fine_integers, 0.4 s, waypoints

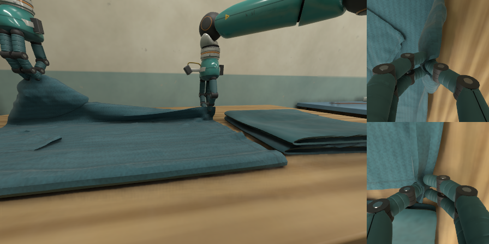R 613 -85 56, 0 -1 -100, 98 18 0, 0, tips 0 -14 145, 12 2 146, -12 3 146. L 549 409 153, -1 1 -100, 98 18 -1, 0, tips 0 5 146, 12 -8 147, -12 -8 147. Base. Head 0 15. Camera 182 0 115, 97 0 -26, 0 -100 0
61257,-8541,5610,20141,24090,-121,0,0,-1386,14503,1152,208,14649,-1151,265,14594,54877,40940,15334,-20087,-23986,-15,0,0,459,14615,1152,-845,14735,-1151,-814,14678,0,0,0,-21,2606

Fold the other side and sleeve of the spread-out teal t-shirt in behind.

61212,-8579,5658,20131,24080,-87,0,0,-195,14004,1151,-783,14185,-1152,-547,14209,54823,40894,15387,-20100,-23997,-49,0,0,-1024,13843,1151,378,14238,-1151,248,14214,-3562,-695,-7,-45,2605
